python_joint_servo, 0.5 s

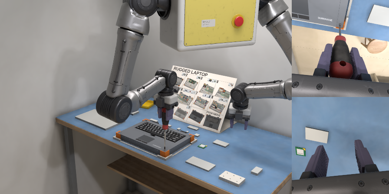R joints -34 25 -16 113 1 -69 66, 171 -282 119, 14 -11 -98, -62 -79 0, 52. L joints -6 21 -53 120 8 -99 -4, 205 75 204, 0 0 -100, -87 -49 0, 31. Torso joints 655. Base. Camera -1154 623 829, 89 -30 -34, -32 -95 -1
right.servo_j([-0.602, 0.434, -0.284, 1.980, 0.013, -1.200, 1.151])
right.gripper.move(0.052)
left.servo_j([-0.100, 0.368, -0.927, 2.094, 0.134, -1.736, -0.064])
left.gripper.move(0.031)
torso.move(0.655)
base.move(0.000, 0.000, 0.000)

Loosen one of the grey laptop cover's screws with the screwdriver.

left.servo_j([-0.220, 0.264, -0.775, 2.073, 0.028, -1.740, 0.267])
left.gripper.move(0.000)
